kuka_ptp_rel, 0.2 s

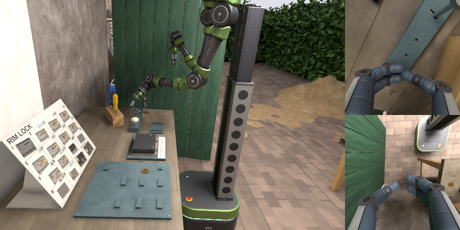R joints 37 0 138 -30 -107 -149, 325 -470 302, -1 0 -100, -8 100 0, 16, tips 0 -17 146, 12 16 147, -12 16 146. L joints -31 13 72 -46 -65 -106, 559 31 34, 12 7 -99, 86 49 14, 0, tips 0 6 129, 12 -6 130, -12 -5 130. Torso joints 789. Base. Camera 339 1507 616, -2 -93 -37, -100 -1 6

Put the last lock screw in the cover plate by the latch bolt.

R: GRIP(15.5)
L: PTP_REL {A1 0.02, A2 0.06, A3 -0.65, A4 -0.19, A5 0.42, A6 0.45}
